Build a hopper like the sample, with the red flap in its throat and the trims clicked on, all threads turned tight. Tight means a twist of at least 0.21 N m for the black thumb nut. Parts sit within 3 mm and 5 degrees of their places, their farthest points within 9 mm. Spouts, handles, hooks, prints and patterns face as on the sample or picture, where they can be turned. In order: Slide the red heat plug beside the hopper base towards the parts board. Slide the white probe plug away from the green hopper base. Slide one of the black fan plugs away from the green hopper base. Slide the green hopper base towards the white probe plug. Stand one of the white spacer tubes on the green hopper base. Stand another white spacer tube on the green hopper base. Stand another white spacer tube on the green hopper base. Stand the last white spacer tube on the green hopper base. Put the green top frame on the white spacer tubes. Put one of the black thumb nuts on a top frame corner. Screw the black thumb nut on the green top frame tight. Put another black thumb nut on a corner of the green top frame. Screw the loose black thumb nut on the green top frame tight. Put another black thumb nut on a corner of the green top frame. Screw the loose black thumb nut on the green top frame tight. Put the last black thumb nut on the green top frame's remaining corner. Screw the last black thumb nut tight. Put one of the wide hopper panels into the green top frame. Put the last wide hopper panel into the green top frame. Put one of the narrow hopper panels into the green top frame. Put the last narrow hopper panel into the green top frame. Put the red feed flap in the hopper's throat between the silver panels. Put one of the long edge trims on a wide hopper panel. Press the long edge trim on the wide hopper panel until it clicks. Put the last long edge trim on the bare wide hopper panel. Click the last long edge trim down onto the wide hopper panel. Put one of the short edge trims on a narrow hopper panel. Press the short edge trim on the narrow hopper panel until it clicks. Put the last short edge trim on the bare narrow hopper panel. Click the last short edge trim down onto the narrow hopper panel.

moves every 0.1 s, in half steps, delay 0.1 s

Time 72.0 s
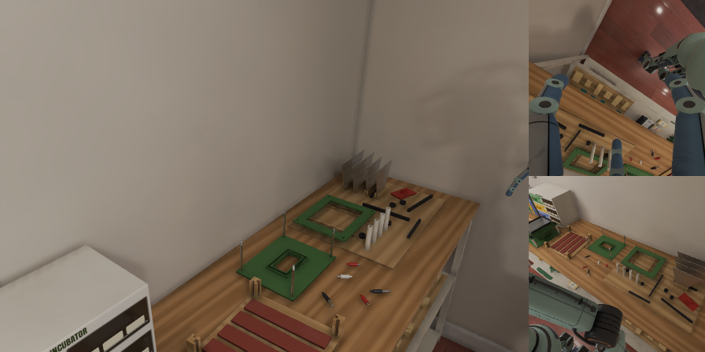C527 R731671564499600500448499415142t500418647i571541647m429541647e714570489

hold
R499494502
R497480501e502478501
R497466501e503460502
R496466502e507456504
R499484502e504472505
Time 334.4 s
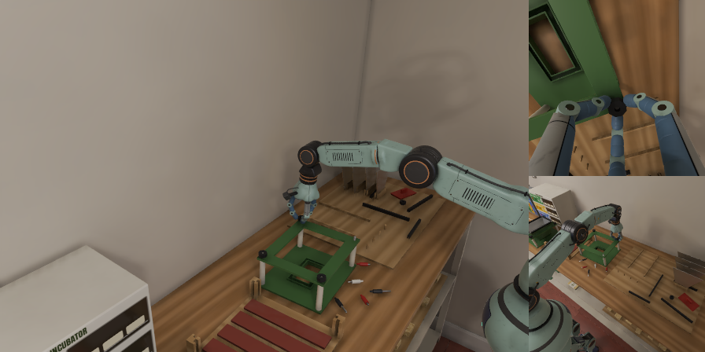C527 R537702569493600504509497600022t500482646i517509646m484510646e613628519

R502500501493608505500
R502500501493608505500
R502500501493608505500
R502500501492610507500i485495493m510491495
R500500500492610507500
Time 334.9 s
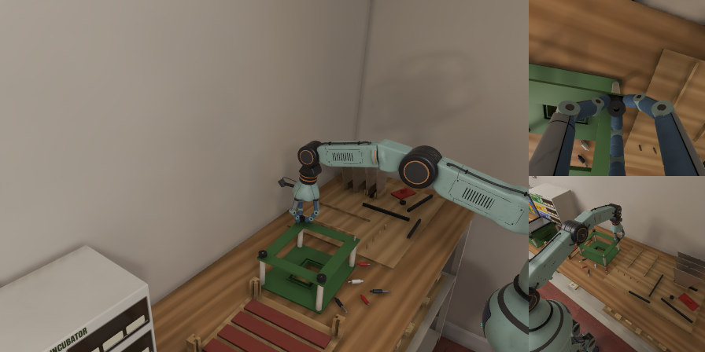C527 R537702569492600504590505544022t500481646i517509646m484509645e613628519

R500500500493610505500
R500500500494602504500
R500500500496564503500t500510496i488494494m512492494
R500500500497524501500
hold
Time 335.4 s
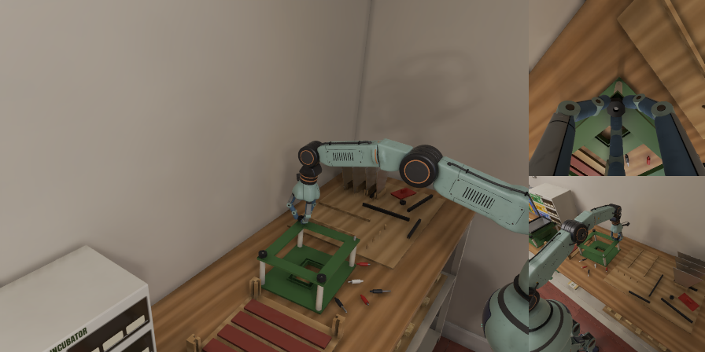C527 R537702569492600504594509466022t500481646i516509646m483509646e613628519

hold
Rt500508496i491495495m509494495
Rt500503499i497498499m503498499
Rt500499500i501501500m499500500
Rt500497500i503502500m497501500
Rt500496500i503502500m496502500
hold
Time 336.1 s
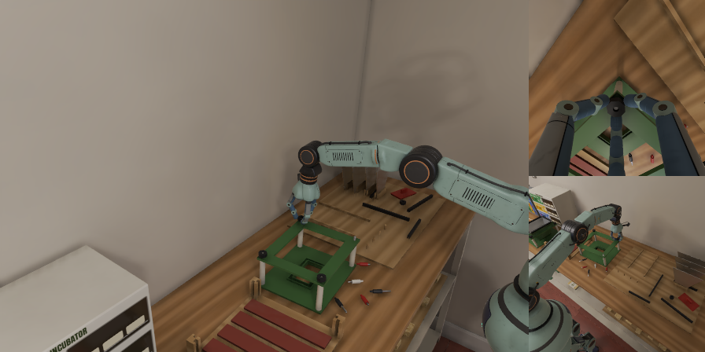C527 R537702569492600504594508466028t500478647i519511646m480510646e613628519

Rt500498500i502501500
Rt500499500i502501500m499501500
R500500500502492501500t500499500m500501500
R500500500504454497500i501501500
R500498500507414495500
R500500500507396495500
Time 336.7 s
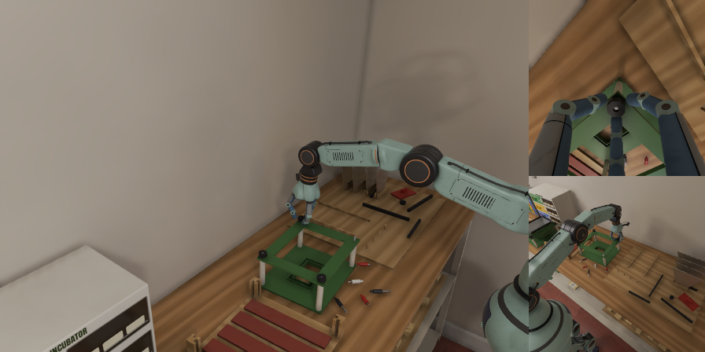C527 R537702569493600504599508490033t500475647i521512646m479512646e613628519

R500500500507392495500
R500500500507392495500
R500500500507392495500
R500500500507392495500
R500500500507390495500
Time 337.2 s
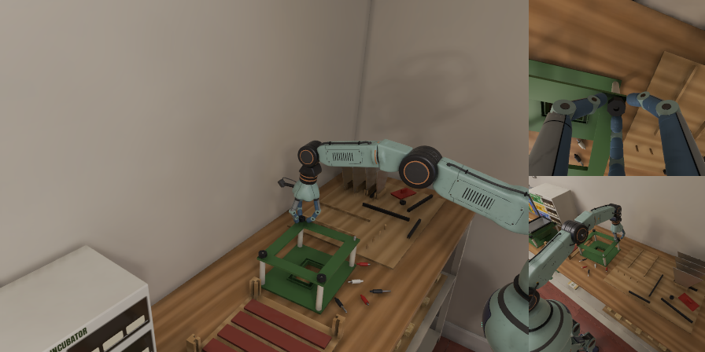C527 R537702569493600504561501579033t500475647i521512646m479512646e613629519

R500500500507390495500
R500502500507392495500
R500502500507392495500
R500500500507392495500
R500500500507390495500
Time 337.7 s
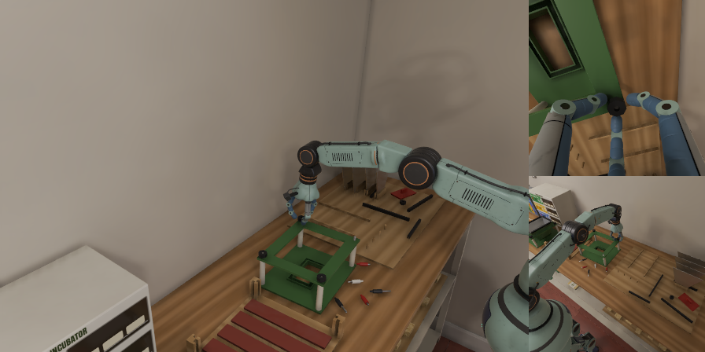C527 R537702569493600504463494593033t500475647i521512646m479512646e613629519

R500500500509390495500
R500500500509392495500
R501498498507392495500
R500500500507390495500
R500500500507390495500
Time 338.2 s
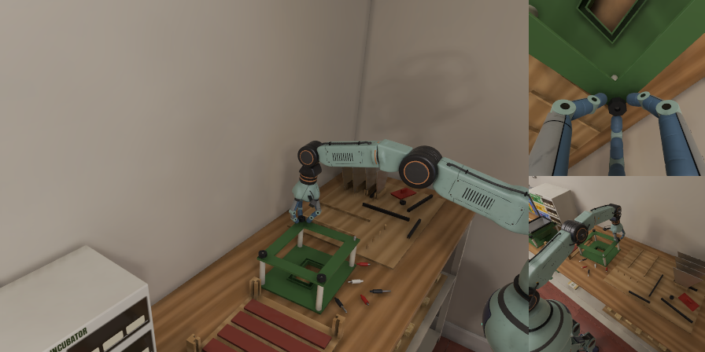C527 R537702569493600504401492515033t500475647i521512646m479512646e613628519

R500500500507392495500
R500500500509392495500
R500500500509392495500
R500498500507392495500
R500500500508392493500
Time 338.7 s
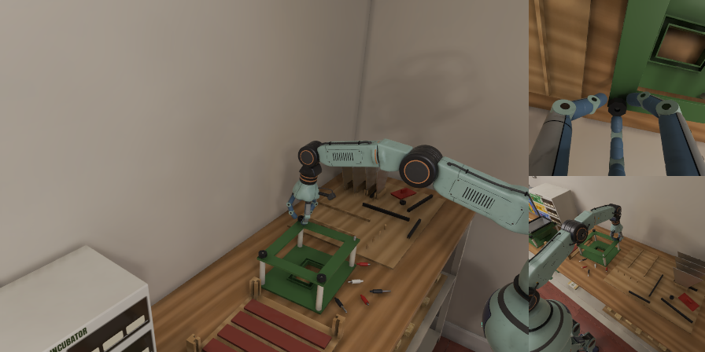C527 R537702569492600504436498423033t500475647i521512646m479512646e613628519

R500500500509390495500
R500500500509390495500
R500500500509392495500
R500500500507394495500
R500500500507400495500
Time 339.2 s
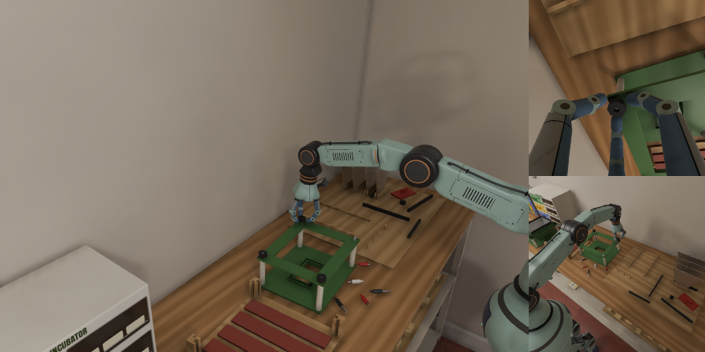C527 R537702569492600504534507406033t500475647i521512646m479512646e613628519

R500500500506438496500
R500500500503478499500
hold
hold
Rt500505500i496498500m504498500
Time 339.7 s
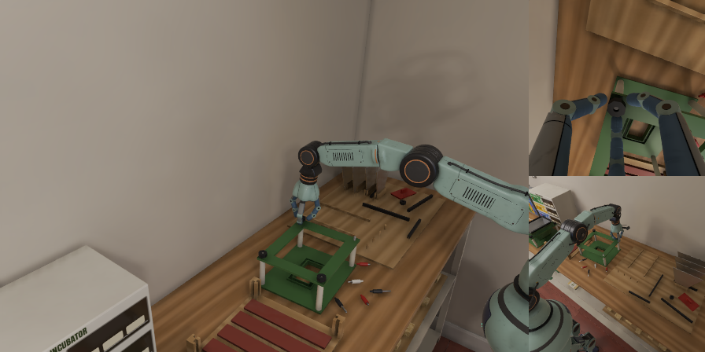C527 R537702569492600504567508426033t500475647i521512646m479512646e613627519

hold
Rt500505500i496498500m504498500
Ri496497500m504498500
Rt500500499i496497500m500501500
Ri498499500m499500500
Rt500506498i496498497m506497497
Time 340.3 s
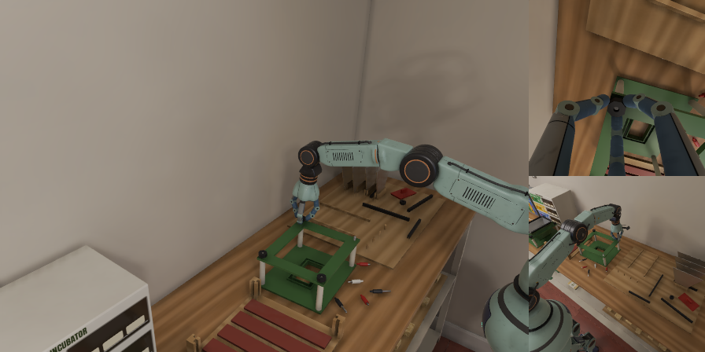C527 R537702569492600504566508426025t500479646i516509647m481511647e613627519

Rt500510497i492496495m511494495
R500500500500508500500t500508497i493496496m510494496
R500500500496546503500t500508497i492495496m510494495
R500500500493586505500
R500500500491604505500i491496496
R500500500491608505500t500509497i489496496m510492495
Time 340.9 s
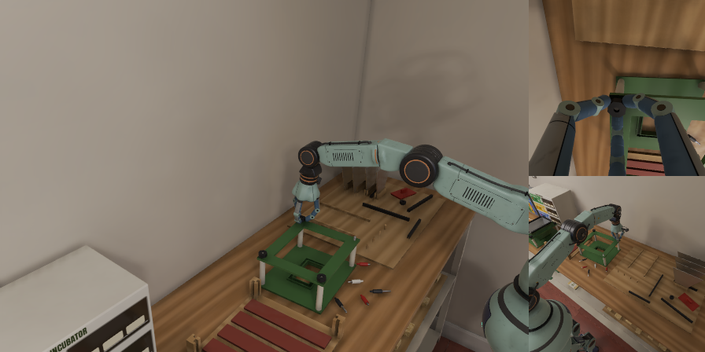C527 R537702569492600504529506404022t500481646i516508646m484511646e613628519

R500500500493610505500t500510496i488495494m511490494
R500500500493610505500t500510495i486494493m512489493
R500500500493608505500i486494493
R500500500492610507500t500510496
R500498500490610506500
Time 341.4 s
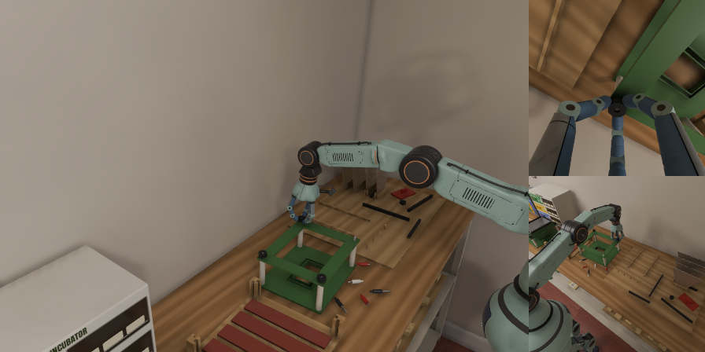C527 R537702569493600505441500419021t500482646i516509646m484511646e613628519

R499498502491608505500
R499500502493608505500
R499500502492608507500t500509496i485495493m512488492
R499500502492610507500
R499500502493608505500
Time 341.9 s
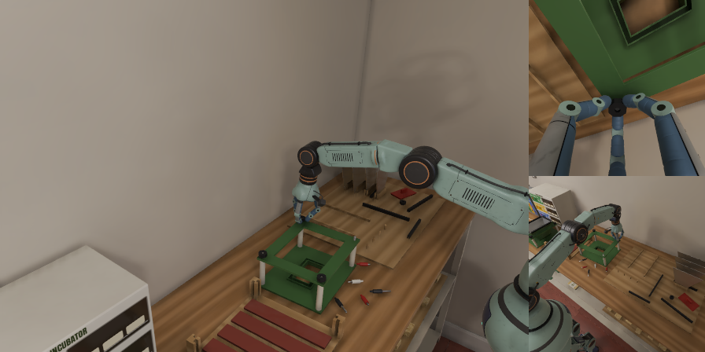C527 R537702569493600504403492521021t500482646i516509646m484511646e613629519

R499500502493608505500
R501500503492608507500
R501500503492610507500
R501500503493610505500
R501500503493608505500i484495492
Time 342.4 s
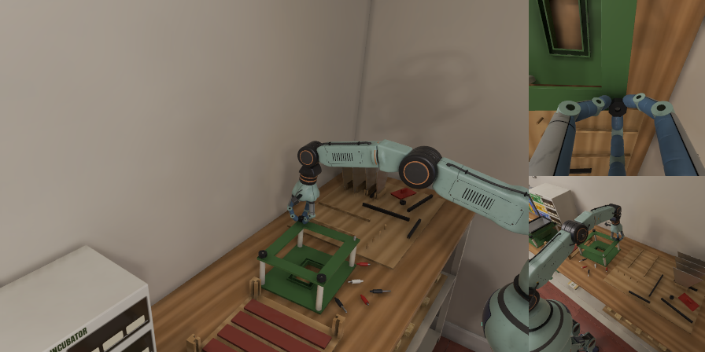C527 R537702569493600503468495595021t500482646i517509646m484510646e613629519

R501500503493610505500
R501500503493610505500
R501500503493608505500
R504500502493610505500
R504500502493610505500
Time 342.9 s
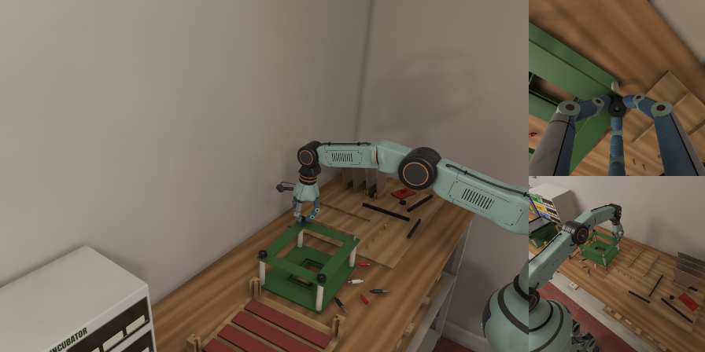C527 R536702569493600503565502576021t500481646i516509646m484509646e613629519

R502500501493608505500i484496492m512491494
R502500501493610505500
R502500501493610505500
R502500501493602505500
R501500498496562503500i486495493
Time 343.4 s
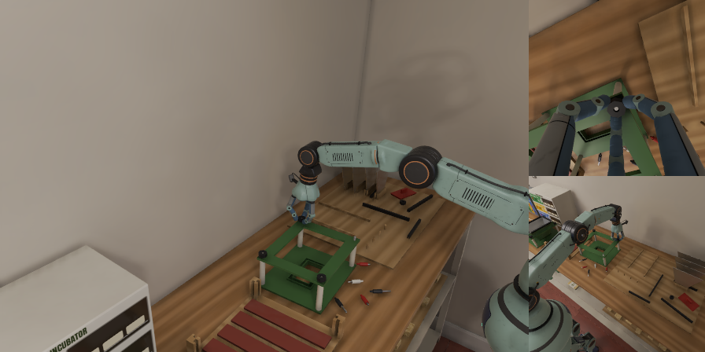C527 R537702569492600504598508484022t500481646i515509646m483508646e613628519

R501500498500524500500
R500500500500504500500
Rm514493493
Rt500509496i489495494m512494494
Rt500507497i492497496m509496496
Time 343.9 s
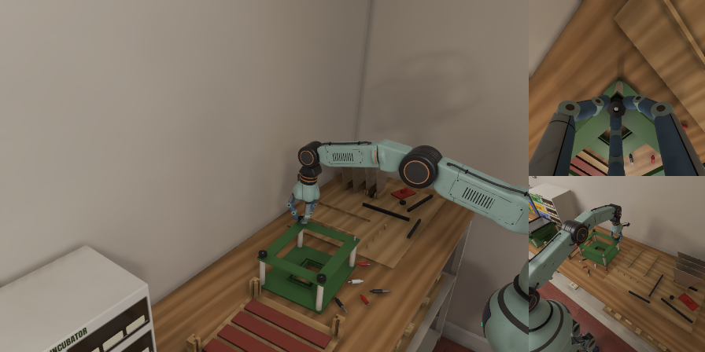C527 R537702569492600504593509466023t500480647i516510646m482509646e613628519

Rt500502499i497499499m503498499
Rt500499500i501501500m499500500
Rt500497500i502502500m497501500
Rt500496500i503502500m496502500
hold
Ri502501500m498501500
hold
R500498500500492500500
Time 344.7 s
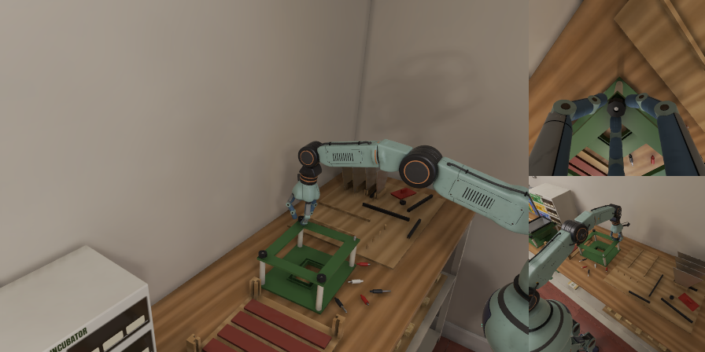C527 R537702569492600504594509466032t500475647i519512646m478510646e613628519

R500498500504456497500
R500498500506420496500i501500500m500501500
R500500500507402495500i502500500
R500498500507398495500m500501500
R500500500507396495500
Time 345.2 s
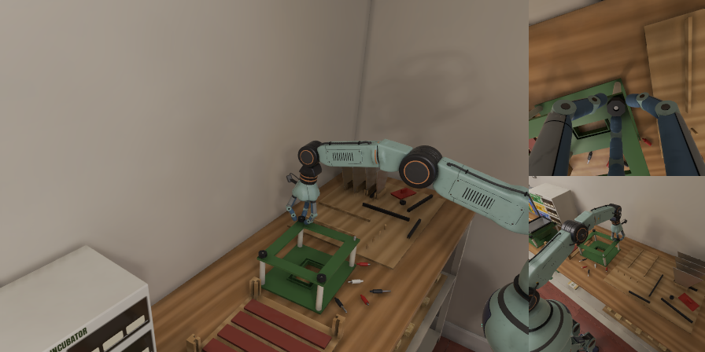C527 R537702569493600504594506535033t500475647i520512646m478511646e613628519

R500500500506398496500
R500500500506398496500
R499500502509398495500m500501501
R500500500509400495500
R500500500507398495500m500501500
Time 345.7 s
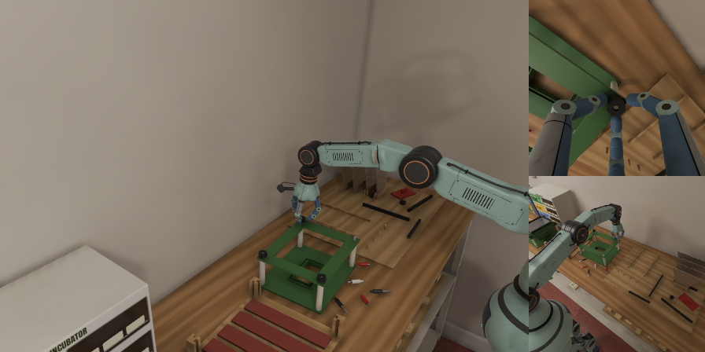C527 R537702569492600504525498597034t500475647i521512646m478512647e613628519

R500500500507398495500
R500500500507398495500
R500500500507398495500
R500500500507398495500
R500500500507398495500
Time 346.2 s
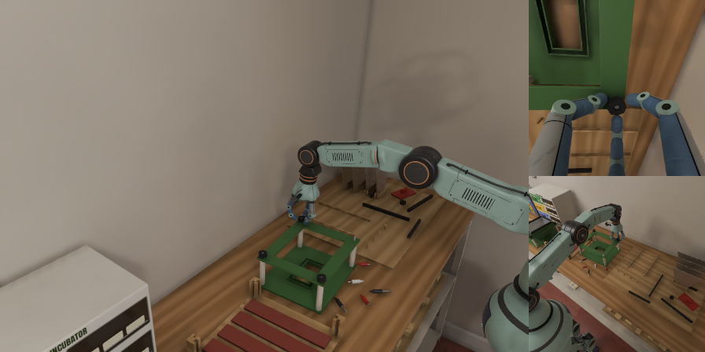C527 R537702569493600504434492575034t500475647i521512646m478513647e613629519

R500500500507398495500
R500502500507398495500
R500500500507398495500
R500500500507396495500
R501500498507398495500
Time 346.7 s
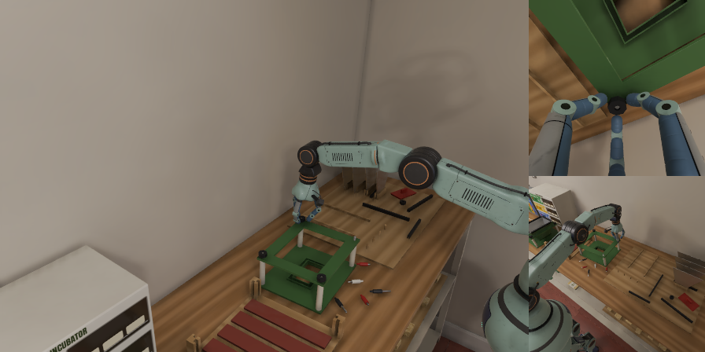C527 R536702569493600504401493487034t500475647i521512646m478513647e613629519

R501500498507400495500
R500500500507398495500
R500502500507398495500
R500502500506406496500
R500502500505442498500
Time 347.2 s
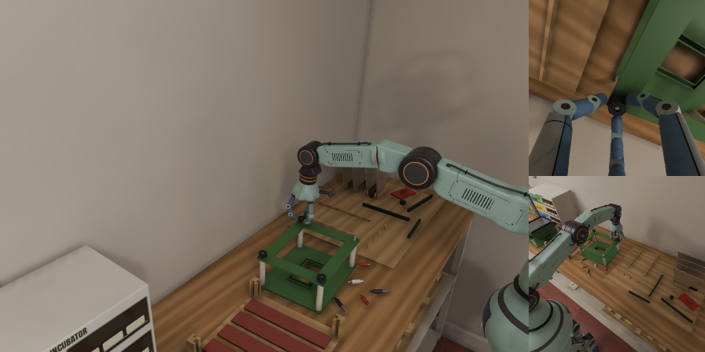C527 R537702569493600504452500412034t500475647i521512646m478513647e613629519

R500500500503478499500
Ri501500501
hold
Rt500505500i496498500m504498500
hold
Rt500505500i495497500m504498500
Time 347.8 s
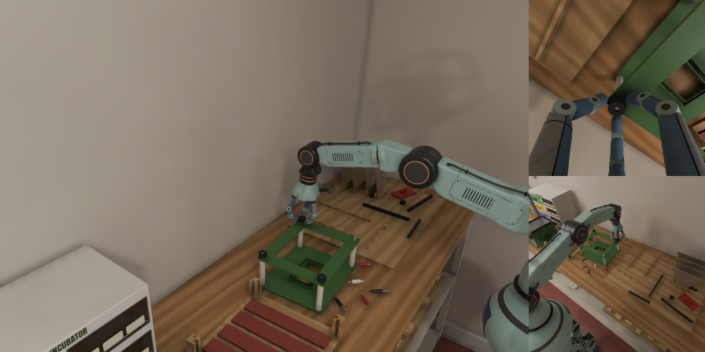C527 R537702569493600504461501408030t500478647i520511647m480512647e613628519

Rt500505500i496498500m504497500
Rt500500499i500499500m504497500
Rt500502499i498499499m501499499
Rt500508497i491495496m508496496
Rt500513495i485492493m513493493
R500500500500508500500i486492493
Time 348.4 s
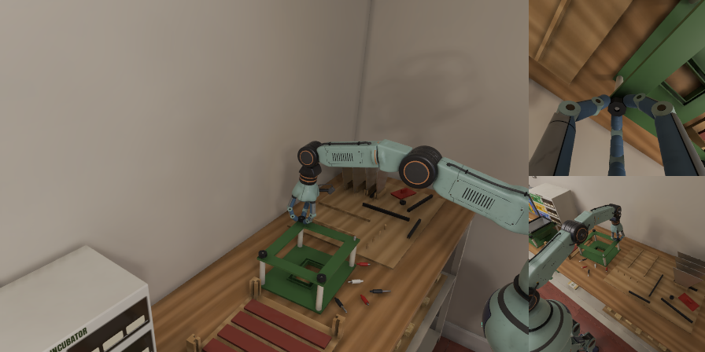C527 R537702569493600504461501408022t500481647i516510646m483510646e613628519

R500500500496546503500
R500500500493586505500m513492493
R500500500493602505500t500512495i485492493
R500500500493608505500t500513494i483491491m515490492
R500500500493608505500t500514493i481490489m516489490
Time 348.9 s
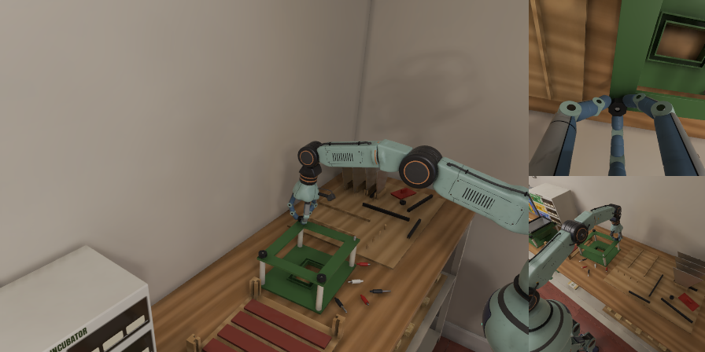C527 R537702569493600504409495460021t500482646i517509647m484510646e613628519

R499500502491606505500t500515493i480490489m517488490
R499500502490610506500
R499500502492610507500i480490488
R499500502493608505500i479490488
R499500502493610505500
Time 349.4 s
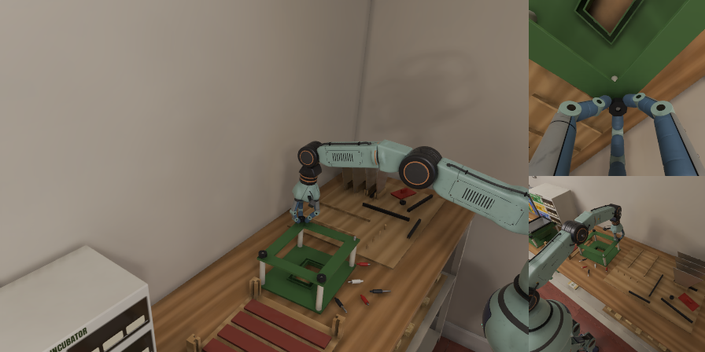C527 R537702569493600504419492557021t500482646i517509647m485510646e613629519

R499500502493608505500
R499500502492606507500
R498500504492608507500i478492488m515487490
R498500504493610505500
R499500502493610505500i477494488m513486491
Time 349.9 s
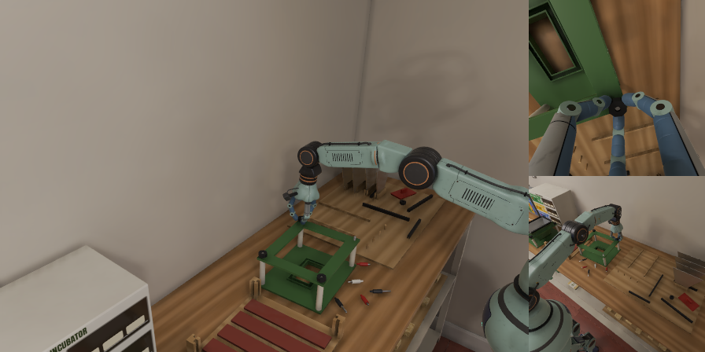C527 R537702569493600503507497600020t500482646i518506647m486512645e613630519

R501498503493606505500i476496488m512485491
R501498503495586506500
R501498503496568504500i475498488m511483492
R501498503496558503500t501515493i475500488m510482492
R501498503498552504500
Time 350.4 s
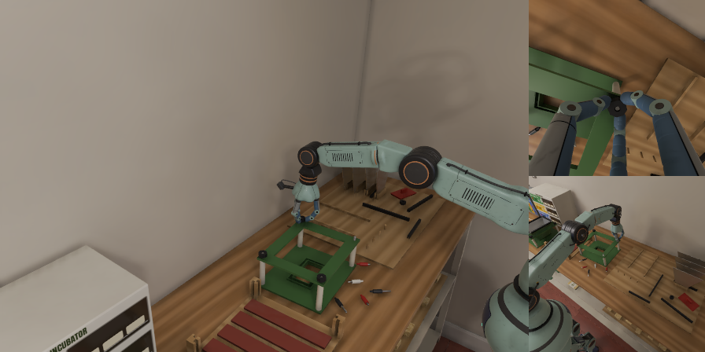C527 R536702569493600503574503568020t500482646i518504646m487513645e613629519

R501498503499534502500t501515493i474502488m509480492
Rt501515493i473503488m508479492
Rt501515492i473504487m508478491
Rt501515493m508477491
R502498501499506502500
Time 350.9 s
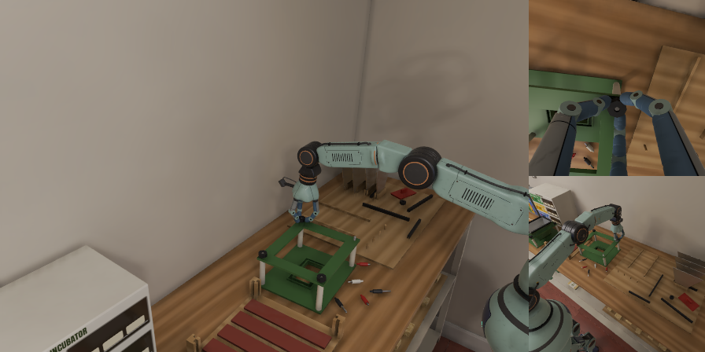C527 R536702569493600504583504556020t500482646i518503646m487513645e613629519

R502498501499528502500
R502498501496552503500t501515493i473504488
R502498501496560503500t501515493
R502498501496556503500t501515493
R502498501499536502500t501515493
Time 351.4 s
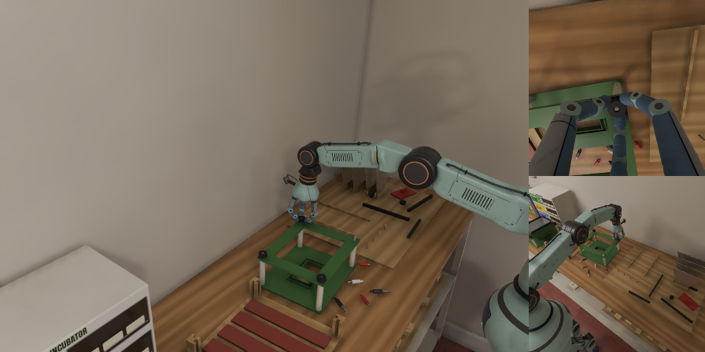C527 R537702569493600503598506520020t500481647i516508646m488514645e613629519

Rt502517492m506477491
Rt502518491i478500489
Rt502518491i480500490
Rt501514494i488496494m509484493
Rt500505498i495499498m503495498
Rt500499500i501500500m499500500
Rt500497500i502502500m497501500
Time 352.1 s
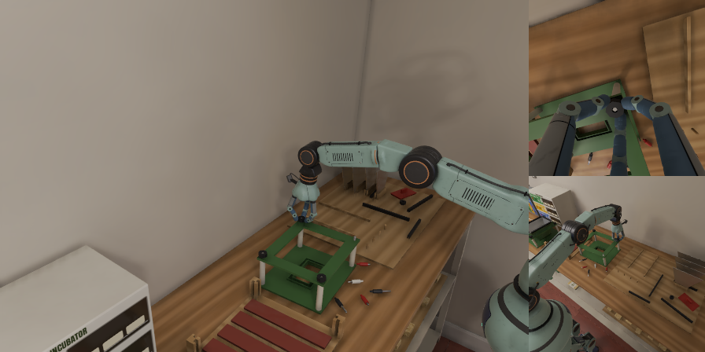C527 R537702570493600504599507514021t500480647i514509646m488515645e613628519

Rt500495499i503503499m495501500
Rt500493499i508505500m490501501
Rt500495499i509505500m490500501
Rt500498500i506503501m494498501
R500498500t500501500i502500500
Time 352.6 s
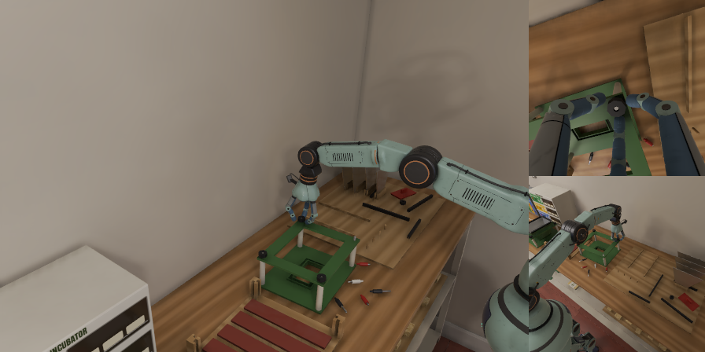C527 R537702569493600504599507514039t500472646i523514646m478516646e613628519

R500482500i500499500m500498500
R500462500i500499500m500499500
R505444498
R513436495
R537442507498506499500
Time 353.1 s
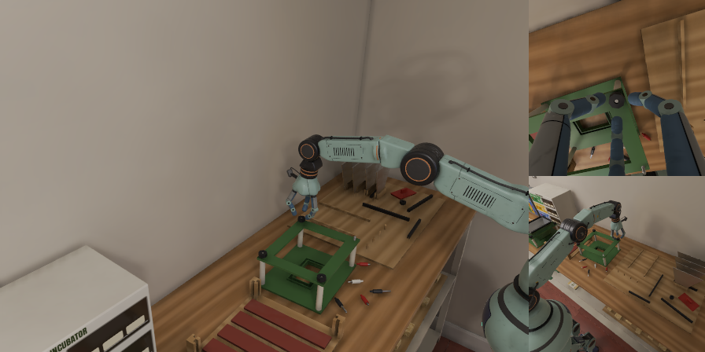C527 R537693569492600504599507514038t500473647i524513646m476514646e615621518

R562458524498512499500
R576488540497516501500
R583516550496516498500
R583530554496518498500
R583530554498518499500
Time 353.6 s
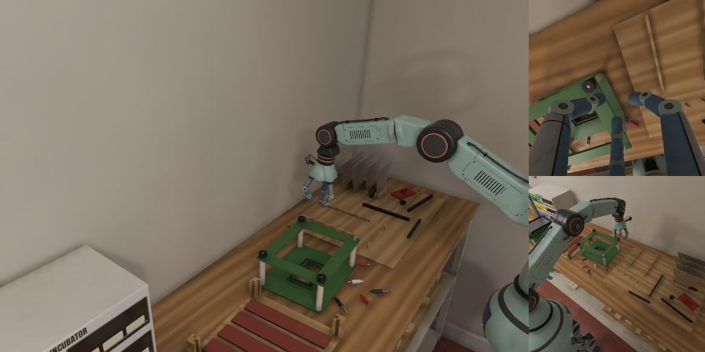C527 R556689578493600503600507501038t500473647i524513646m476514646e626607523

R583528552498518499500
R583530552499518497500
R584530555499518497500
R583530554498518499500
R583530554498518499500
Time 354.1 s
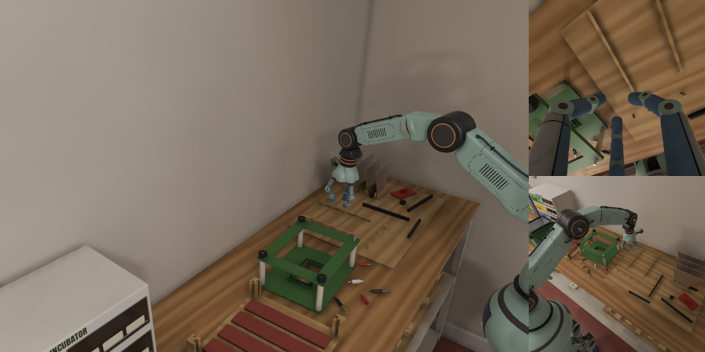C527 R578697593494600502598506484038t500473647i524513646m476514646e636605531

R583530554499518497500
R584530555499520497500
R583528554498520499500
R583530552498518499500
R584530555499518497500
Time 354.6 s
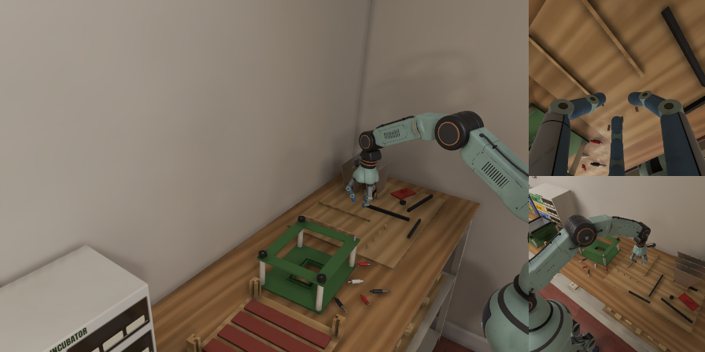C527 R601705608496600501594504466038t500473647i524513646m476514646e645609540

R584530555499518497500
R583530554499518497500
R581530553499518497500
R583530552499518497500
R580528551499518497500
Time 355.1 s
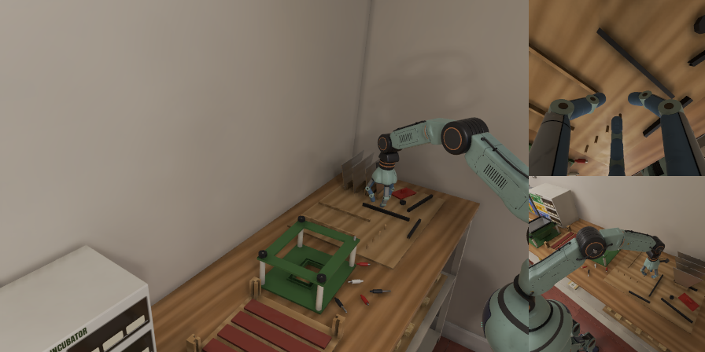C527 R624713623498600500587502450038t500473647i524513646m476514646e655618549

R574526548501518498500
R559520538500512500500
R540514527500508500500
R521508512
R506502505501502498500
